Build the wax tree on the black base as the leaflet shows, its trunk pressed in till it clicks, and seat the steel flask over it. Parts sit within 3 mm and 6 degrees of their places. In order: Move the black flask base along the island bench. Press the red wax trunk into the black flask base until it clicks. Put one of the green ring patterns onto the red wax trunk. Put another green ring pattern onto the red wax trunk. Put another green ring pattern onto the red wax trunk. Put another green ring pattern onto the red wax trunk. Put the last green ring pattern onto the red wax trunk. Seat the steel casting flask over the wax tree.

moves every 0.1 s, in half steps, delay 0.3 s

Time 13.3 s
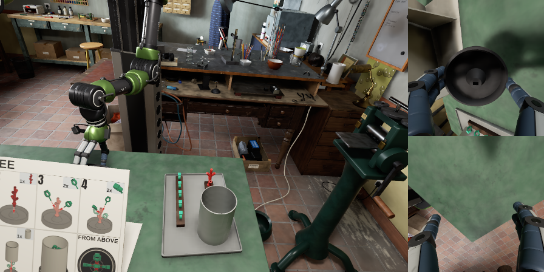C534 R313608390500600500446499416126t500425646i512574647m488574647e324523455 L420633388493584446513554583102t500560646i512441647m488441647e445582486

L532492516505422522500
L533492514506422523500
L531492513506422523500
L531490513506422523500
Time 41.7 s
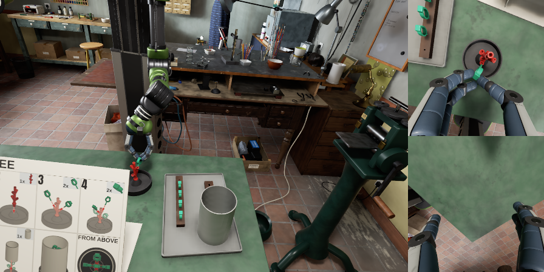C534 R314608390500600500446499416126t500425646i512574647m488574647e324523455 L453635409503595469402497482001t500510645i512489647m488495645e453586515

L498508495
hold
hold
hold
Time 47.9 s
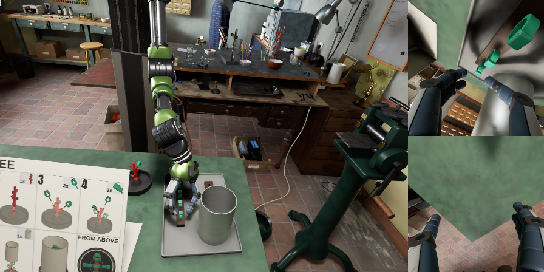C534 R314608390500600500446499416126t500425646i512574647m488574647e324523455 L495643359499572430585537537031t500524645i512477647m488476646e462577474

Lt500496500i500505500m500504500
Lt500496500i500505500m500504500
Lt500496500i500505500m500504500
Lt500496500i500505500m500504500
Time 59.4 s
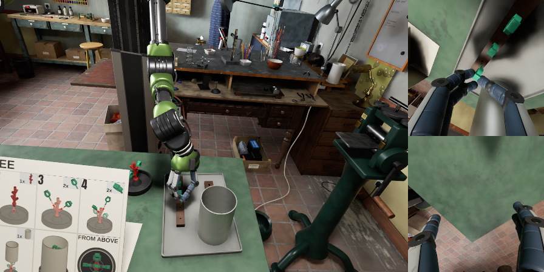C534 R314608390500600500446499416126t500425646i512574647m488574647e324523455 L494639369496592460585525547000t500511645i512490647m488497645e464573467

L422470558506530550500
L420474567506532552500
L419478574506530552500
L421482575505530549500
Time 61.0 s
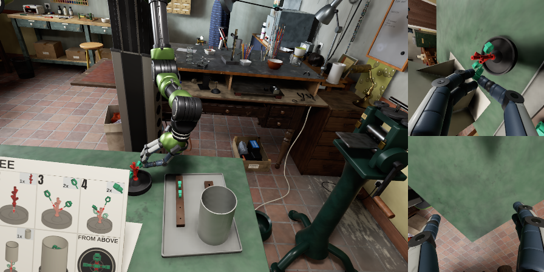C534 R314608390500600500446499416126t500425646i512574647m488574647e324523455 L463627392426565483562576519000t500511645i512490647m488497645e465579480

L495502502505504512500
L494504504506504514500
L495504502505504512500
L494504504
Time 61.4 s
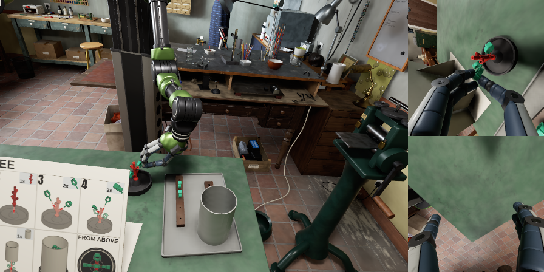C534 R314608390500600500446499416126t500425646i512574647m488574647e324523455 L462627391425564484561577519001t500511645i512491647m488497645e465579480

L494504504
L491506505
L490508506
L490508506
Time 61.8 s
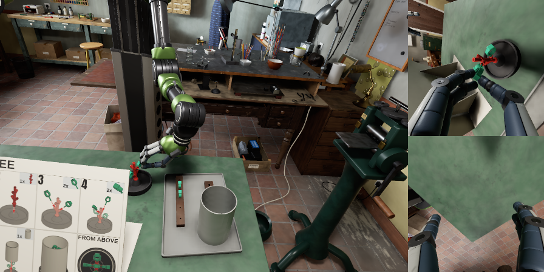C534 R314608390500600500446499416126t500425646i512574647m488574647e324523455 L462628392421560488557580520001t500511645i512491647m488497645e467578477

L490508506
L493508505
hold
hold
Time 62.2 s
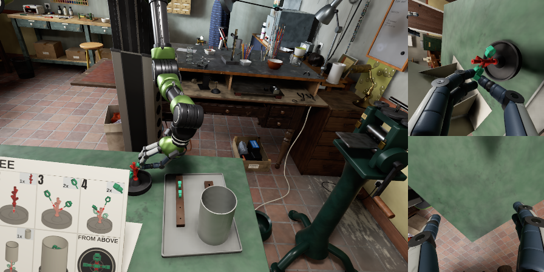C534 R314608390500600500446499416126t500425646i512574647m488574647e324523455 L460630392421560488557580520001t500511645i512491647m488497645e466578477

hold
hold
hold
Lt500498499i500503499
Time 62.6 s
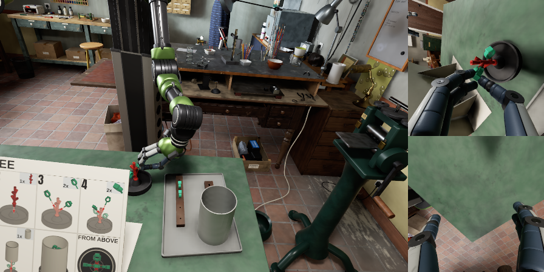C534 R314608390500600500446499416126t500425646i512574647m488574647e324523455 L460631392421560488557580520001t500511645i512491647m488497645e466578478

Lt500501500i500501500
Lt500502500i500499500m500498500
Lt500503500i500497500m500497500
Lt500504500i500496499m500495500
L499496502t500507500i500492499m500488500
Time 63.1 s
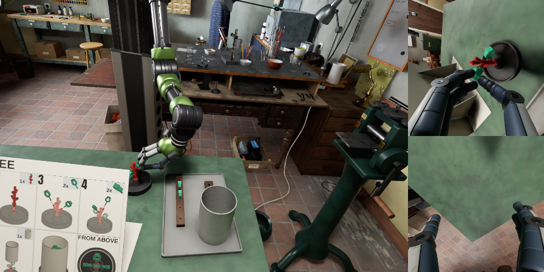C534 R314608390500600500446499416126t500425646i512574647m488574647e324523455 L460631392421560488557580520001t500512645i512490647m488497645e466578478

L499496502t500505500i500494500m500489501
Lm500491501
Lm500495501
hold
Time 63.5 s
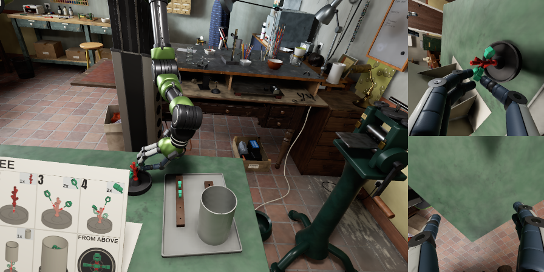C534 R314608390500600500446499416126t500425646i512574647m488574647e324523455 L459631392421560488557580520010t500516645i512486646m488492645e466578478

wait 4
L502494501t500509501i500491500m500490501
L507488499i500490500
L515478496t500508500m500491500
L522470495499498497500
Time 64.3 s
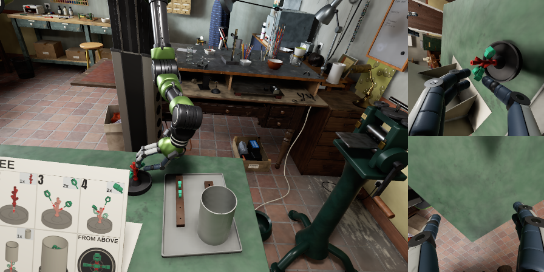C534 R314608390500600500446499416126t500425646i512574647m488574647e324523455 L460630392421560488557580520020t500519645i512482647m488483646e466578478

L524468487497488487500
L524470478492476476500
L530478470488466461500
L543488468486460451500
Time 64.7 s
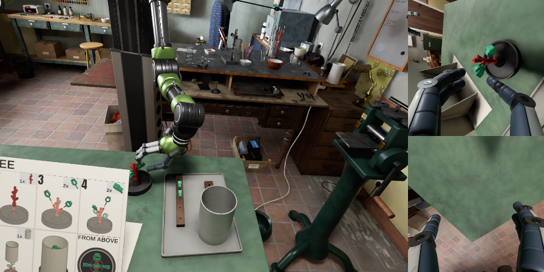C534 R314608390500600500446499416126t500425646i512574647m488574647e324523455 L462628392421560487557580521038t500528645i512473647m488473647e467578477

L566506470485458444500
L588520476489460441500
L602534483493466441500
L604540484498470441500
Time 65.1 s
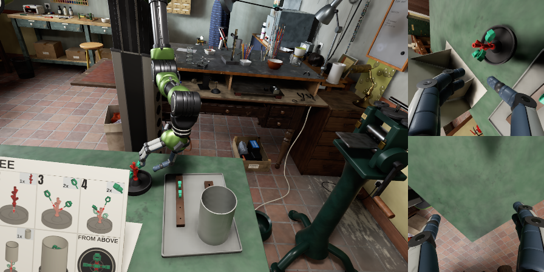C534 R314608390500600500446499416126t500425646i512574647m488574647e324523455 L467625387437572472567569527039t500529645i512472647m488472646e464579480

L587550483502478447500
L562554479504484455500
L535550484505490467500
L514540489504492478500
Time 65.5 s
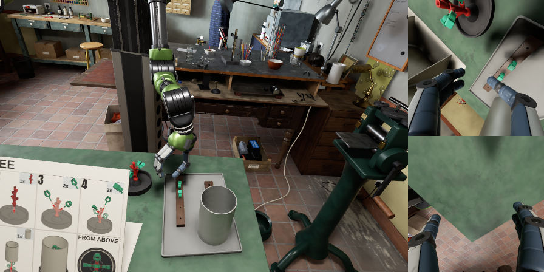C534 R314608390500600500446499416126t500425646i512574647m488574647e324523455 L484630383471586459579546540039t500529645i512472647m488472646e463580482

L504524496503496486500
hold
hold
L501500503
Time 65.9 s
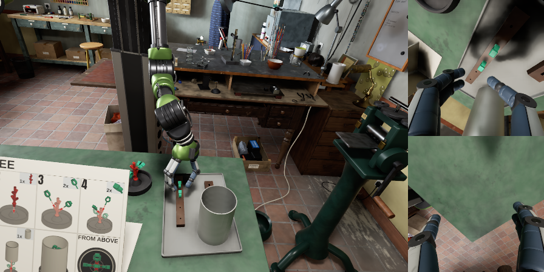C534 R314608390500600500446499416126t500425646i512574647m488574647e324523455 L492638379493591460584527547039t500529645i512472647m488472646e462579478

hold
hold
hold
L498510504t500496500i500505500m500504500
L500522504t500495500i500506500m500505500
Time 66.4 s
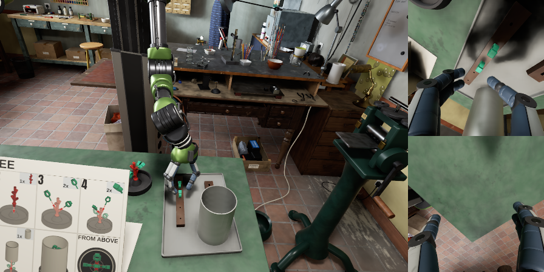C534 R314608390500600500446499416126t500425646i512574647m488574647e324523455 L493640379496592460584524548039t500529645i512472647m488472646e461579477

L500526504500502500500
L500522504t500495500i500506500m500505500
Lt500495500i500506500m500505500
Li500506500
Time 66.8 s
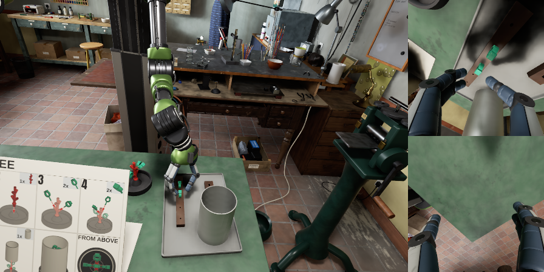C534 R314608390500600500446499416126t500425646i512574647m488574647e324523455 L493642379496592460584524548032t500525645i512476647m488476646e461579477

L499500502t500496500i500506500m500505500
Lt500496500i500506500m500505500
Lt500496500i500506499
Lt500496500i500506499m500505500
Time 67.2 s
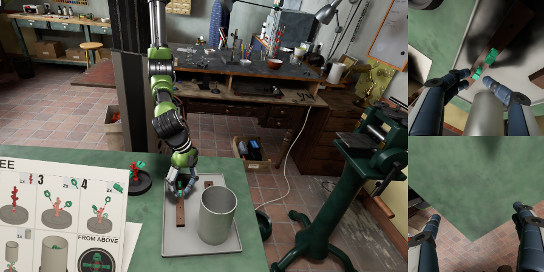C534 R314608390500600500446499416126t500425646i512574647m488574647e324523455 L493645379496592460585524547021t500520645i512483647m488480646e462578477

Lt500496500i500506500m500505500
Lt500496500m500505500
Lt500496500i500499500m500505500
Lt500498500m500505500
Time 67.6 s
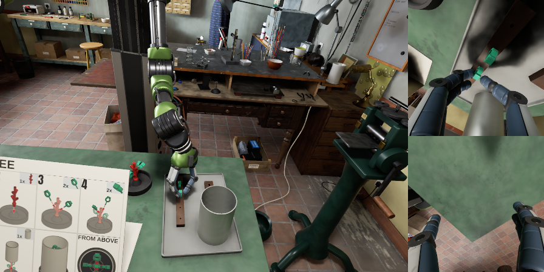C534 R314608390500600500446499416126t500425646i512574647m488574647e324523455 L493645379496592460585524547011t500515645i512489646m488486646e462578477

Lt500501500m500505500
Lm500505500
L499494502t500497499i500503499m500501499
L499488502t500493497i500505498m500502498
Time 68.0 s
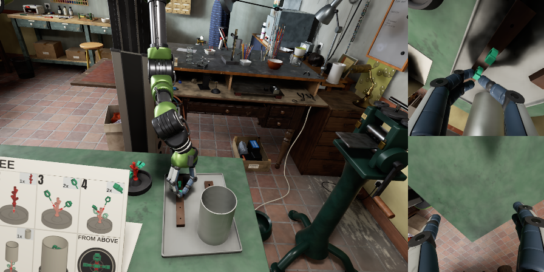C534 R314608390500600500446499416126t500425646i512574647m488574647e324523455 L493645379496592460585524547005t500513646i512489647m488491647e462578477

L498478504t500493498
L498468504i500505498
L499460502t500497499i500506498
L495456502498500499500
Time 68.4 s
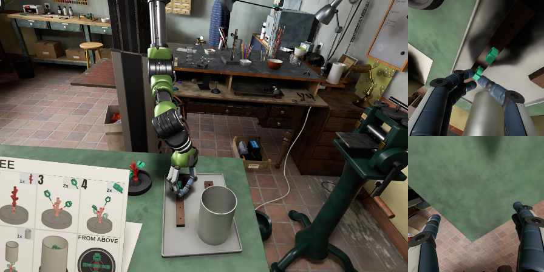C534 R314608390500600500446499416126t500425646i512574647m488574647e324523455 L493644379496592460585524547002t500511645i512489647m488495645e462578477

L474454498496500489500
L445454493494502477500
L412454492492504467500
L389456494490506462500
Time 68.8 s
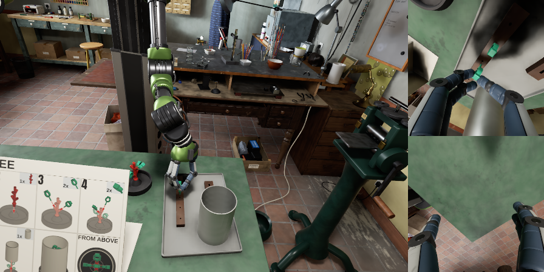C534 R314608390500600500446499416126t500425646i512574647m488574647e324523455 L492638379496592460585524547001t500510645i512489647m488496645e461579478

L378454502491508460500
L376452508491512460500
L378448518492514462500
L380448526494518463500
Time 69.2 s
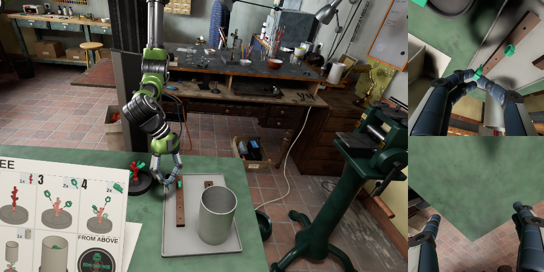C534 R314608390500600500446499416126t500425646i512574647m488574647e324523455 L478630377512589456589510544001t500511645i512489647m488496645e455580481

L384450536495522464500
L387458549499524466500
L394476566503526468500
L407498579504526469500
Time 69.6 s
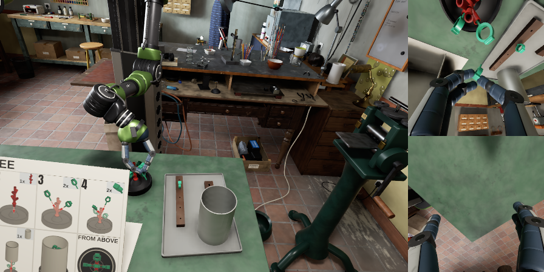C534 R313608390500600500446500416126t500425646i512574647m488574647e324523455 L458622380527583451593491536001t500511645i512489647m488496645e447582485

L434524579507526472500
L463540571510522476500
L486542551509518482500
L498534535506512487500
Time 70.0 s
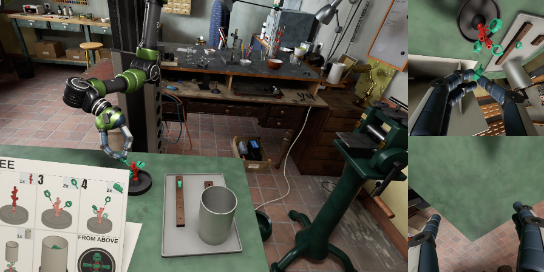C534 R313608390500600500446500416126t500425646i512574647m488574647e324523455 L441619390535577447594473522001t500511645i512489647m488496645e443583493

L504522520504508493500
hold
hold
hold
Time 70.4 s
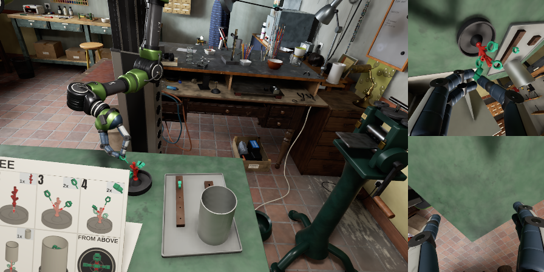C534 R313608390500600499446499416126t500425646i512574647m488574647e324523455 L438625399538576447592462512001t500511645i512489647m488496645e445585500

hold
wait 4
L504500500503500504500
L507502499504500504500
L510504498504500504500
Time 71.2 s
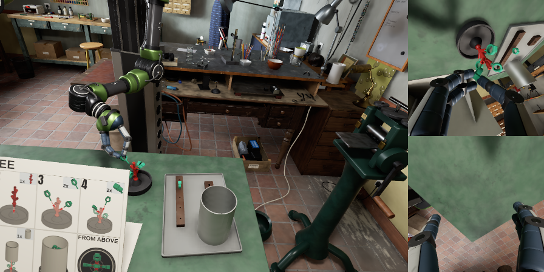C534 R313608390500600500446499416126t500425646i512574647m488574647e324523455 L438626399538576447592461510001t500511645i512489647m488496645e446585502

L510508498503500504500
L510508498
L512510499
L511510501
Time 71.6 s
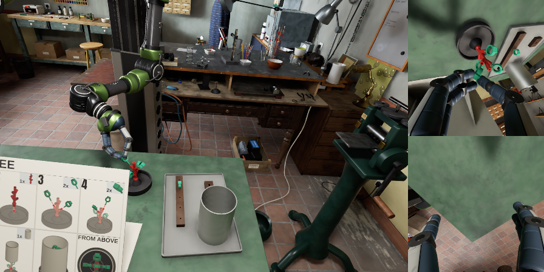C534 R313608390500600500446499416126t500425646i512574647m488574647e324523455 L439626399537577448592463510001t500511645i512489647m488496645e446585501

L509510500
L506506501
hold
hold
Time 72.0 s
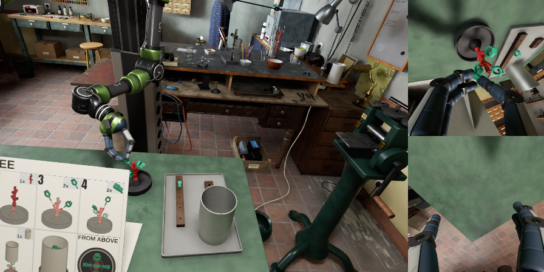C534 R313608390500600500446499416126t500425646i512574647m488574647e324523455 L441628398536578449593464509001t500511645i512489647m488496645e446585501

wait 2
Lt500499500i500504499
Lt500499500i500501500
Lt500501500i500499500m500498500
Lt500503500i500497500m500497500
Lt500504499i500496499m500495500
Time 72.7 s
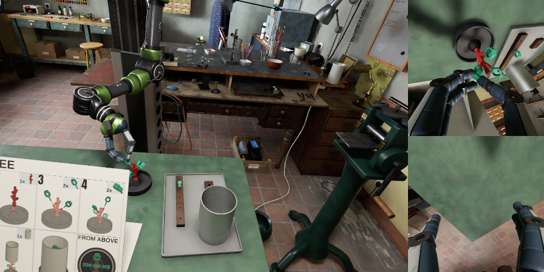C534 R313608390500600500446499416126t500425646i512574647m488574647e324523455 L442629398536578449593464509001t500511645i512489647m488496645e446585501

Lt500507500i500494500m500491501
Lm500491501
Li500497500m500492501
Lm500495501
